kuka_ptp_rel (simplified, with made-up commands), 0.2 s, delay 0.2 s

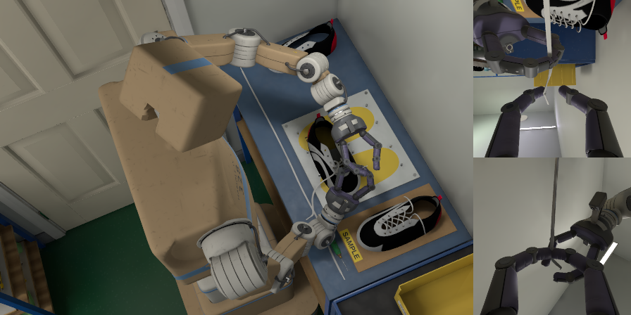R joints 9 -6 -35 42 26 73 -35, 432 -65 209, 72 36 59, -67 58 46, 0, tips 0 -7 131, 0 4 131. L joints 51 15 -62 75 -40 13 -50, 430 -91 249, 6 -95 -30, 100 7 -1, 20, tips 0 19 146, 0 -18 146. Torso joints 621. Base. Camera 51 -580 1660, 5 43 -90, 92 -37 -12

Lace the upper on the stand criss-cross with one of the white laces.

R: PTP_REL {A1 -1.19, A2 2.67, A3 -2.88, A4 4.14, A5 -0.55, A6 -4.27, A7 2.10}
L: PTP_REL {A1 0.38, A2 3.46, A3 0.95, A4 0.91, A5 -2.45, A6 2.38, A7 1.82}
L: GRIP(20.0)
